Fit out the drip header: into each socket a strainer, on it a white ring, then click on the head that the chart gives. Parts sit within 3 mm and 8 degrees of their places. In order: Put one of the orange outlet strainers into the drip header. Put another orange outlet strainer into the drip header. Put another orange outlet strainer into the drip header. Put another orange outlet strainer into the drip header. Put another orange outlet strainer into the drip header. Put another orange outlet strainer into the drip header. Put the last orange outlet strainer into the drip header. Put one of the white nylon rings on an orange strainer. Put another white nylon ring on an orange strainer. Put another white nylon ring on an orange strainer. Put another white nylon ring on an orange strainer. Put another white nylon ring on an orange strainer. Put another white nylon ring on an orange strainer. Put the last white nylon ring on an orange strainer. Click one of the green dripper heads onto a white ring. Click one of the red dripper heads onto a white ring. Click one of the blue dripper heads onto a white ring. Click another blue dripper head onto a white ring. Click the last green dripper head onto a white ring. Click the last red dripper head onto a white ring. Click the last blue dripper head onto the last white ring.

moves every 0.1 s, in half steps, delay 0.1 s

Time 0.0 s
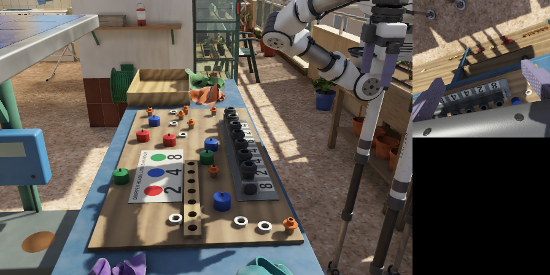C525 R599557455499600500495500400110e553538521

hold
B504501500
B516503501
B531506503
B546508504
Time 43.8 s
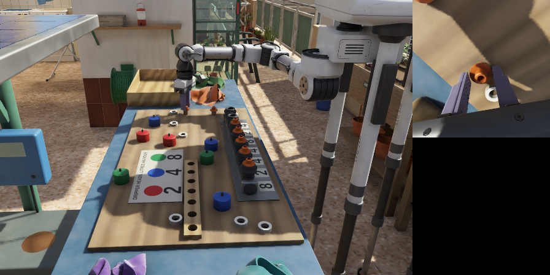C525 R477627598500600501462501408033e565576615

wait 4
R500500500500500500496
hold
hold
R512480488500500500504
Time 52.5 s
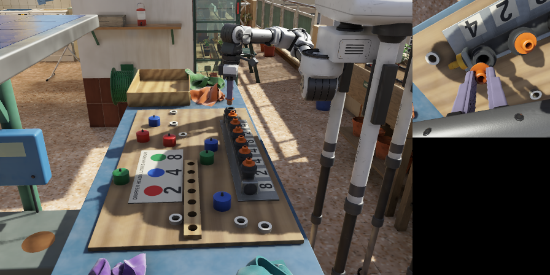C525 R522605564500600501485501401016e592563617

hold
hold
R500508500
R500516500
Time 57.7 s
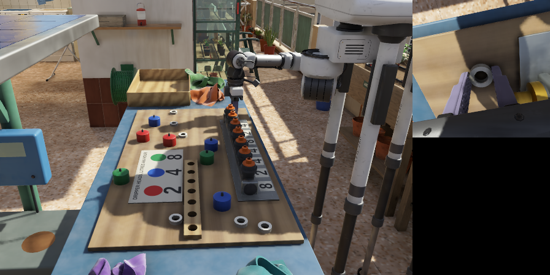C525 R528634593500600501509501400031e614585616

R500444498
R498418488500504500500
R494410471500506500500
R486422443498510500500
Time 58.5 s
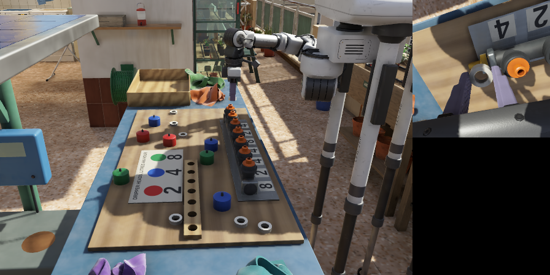C525 R524609574500600502498502400031e602569617

R487494436498508500500
R493502465498504500500
R498502488
hold
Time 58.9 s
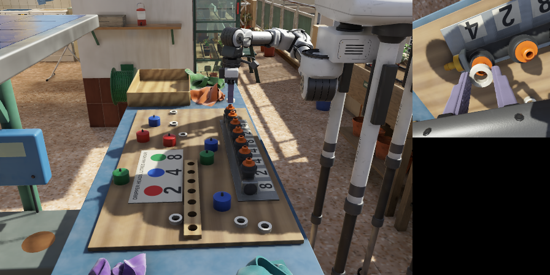C525 R522608563500600501493501400031e592563617

R500500500
hold
R500508500e500496498
R498516500
R498522500
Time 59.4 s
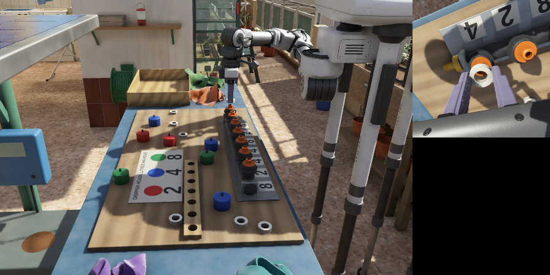C525 R522608563500600501493501400031e592563617

R500522500
R500520500
R500516500
R500510500
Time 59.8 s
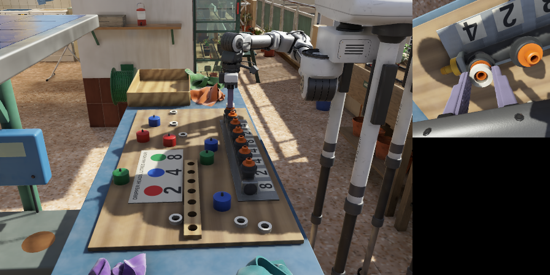C525 R521613563500600501493501400031e592565617

hold
hold
R500502500500500500515
hold
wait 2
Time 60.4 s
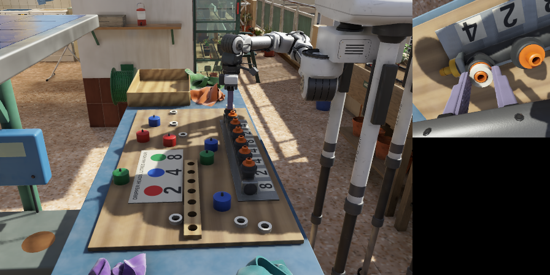C525 R521614563500600501493501400031e592566618

hold
hold
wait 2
R495476503
R486454510
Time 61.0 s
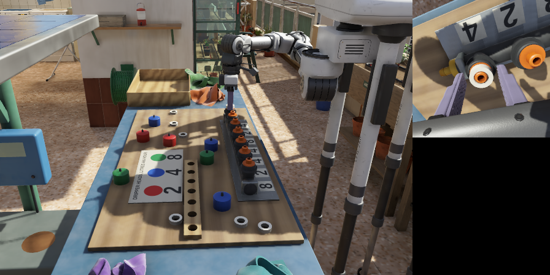C525 R522614563500600501493501400046e592566618

R460456527500502500500
R431476543
R416500553500506498500
R414516554500508500500
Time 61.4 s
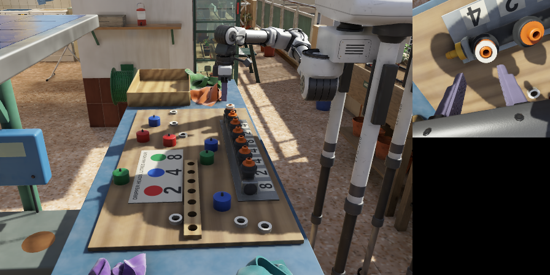C525 R514606568500600500492500400046e587563617

R416528553502508500500
R416532553502510500500
R416534553502512500500
R416534555502512502500
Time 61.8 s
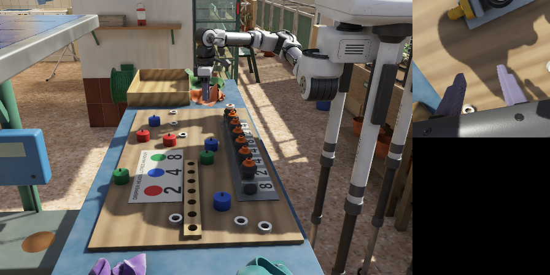C525 R496610579501600500486500401046e576565616

R416534555502512502500
R416536555500510500500
R416538553500510500500
R418538551502508502500
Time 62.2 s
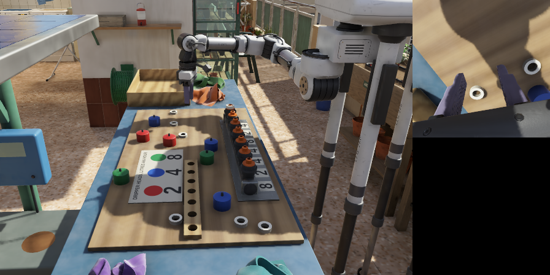C525 R479617591501600500478500402046e564569614

R434536541502506502500
R451534531
R473522518502502500500
hold
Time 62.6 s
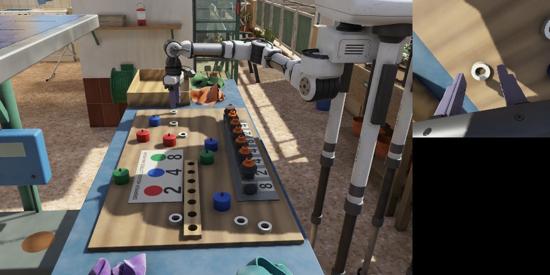C525 R465624599501600500474500403046e553573610

hold
R500500500
R500504500
R500518498
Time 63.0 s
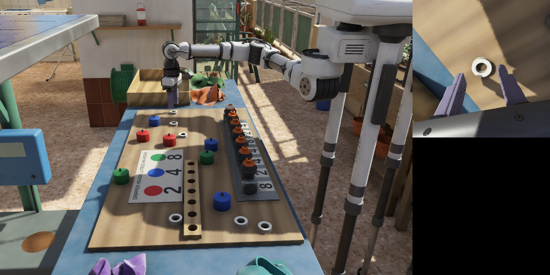C525 R464625600501600501473501404046e552573610

R500532498
R498532500
R498524500
R500516500500500502500
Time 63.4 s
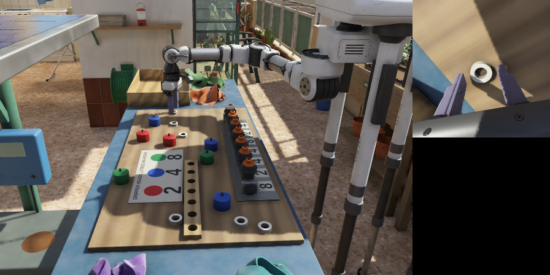C525 R464630600501600501473501404046e552576610

R502512500
hold
hold
R498500498500500500482
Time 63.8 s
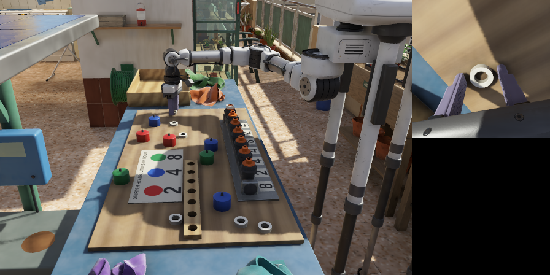C525 R464633600500600501473501404046e553577610

hold
R500500500
hold
hold
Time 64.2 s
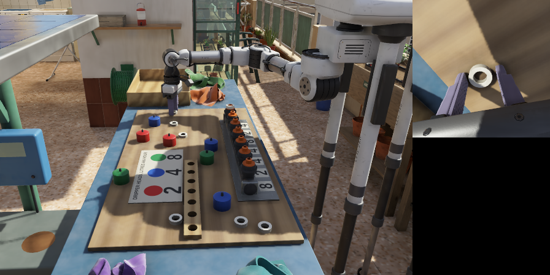C525 R464633600500600501473501404035e553577610

hold
hold
R500500500500500500496
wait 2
R512482488500500500504
R528464472
R553454453
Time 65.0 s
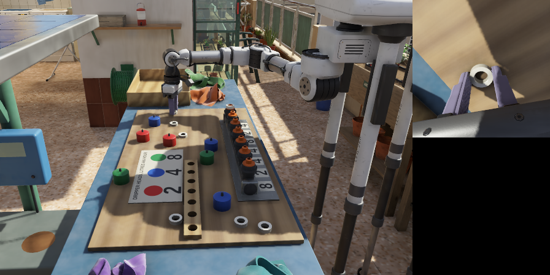C525 R465632599500600500473501404031e553576611

R571458437
R581464429
R581466425
R581466425
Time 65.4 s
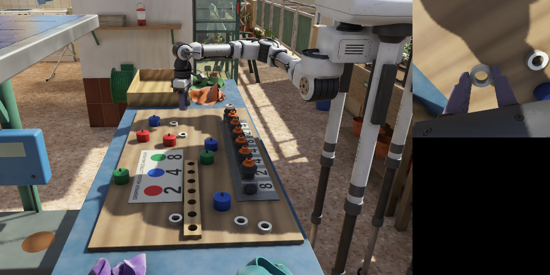C525 R478623587500600501473501404031e563571614

R581466425
R581466425
R583466425
R583466425
